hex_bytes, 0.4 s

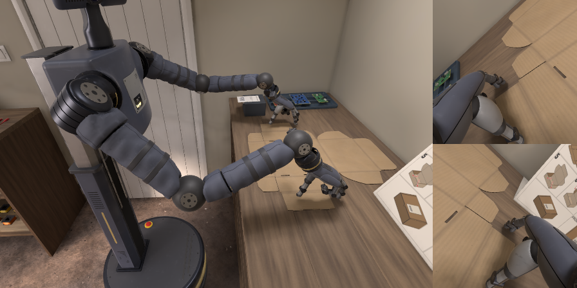R 289 550 531, -4 100 0, 100 4 1, 96, tips 15 -12 123, 24 105 124, 6 106 125, -10 40 66, -21 39 60. L 288 550 998, -4 100 0, -100 -4 0, 96, tips 15 12 123, 23 -106 124, 6 -106 125, -10 -40 66, -21 -39 60. Base. Camera 1439, -3 55 83, 100 5 0

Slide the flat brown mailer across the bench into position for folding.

7FC7BF8A48008008000008008008008008008008008008008008008008008008008018378B1800800800000800800800800800800800800800800800800800800800800800800
